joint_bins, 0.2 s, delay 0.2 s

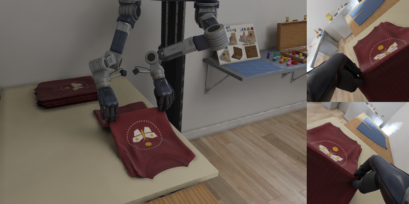R joints 9 44 -23 59 35 -66 -32, 641 -101 907, 3 1 -100, 76 65 3, 2, tips 16 33 125, 21 50 126, 4 50 125, -13 47 122, -28 49 109. L joints 12 79 -113 88 46 -90 128, 495 78 906, 2 2 -100, -76 -65 -3, 3, tips 15 -32 125, 21 -49 125, 2 -49 126, -13 -47 122, -28 -49 109. Torso joints 652. Base. Camera 1591 337 1505, -86 -23 -45, -26 96 0

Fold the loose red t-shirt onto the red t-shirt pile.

127 131 128 130 128 124 131 0 128 128 128 128 128 128 128 128 128 128 128 128 128 128 128 129 131 131 130 130 125 125 0 128 128 128 128 128 128 128 128 128 128 128 128 128 128 128 128 128 128 128
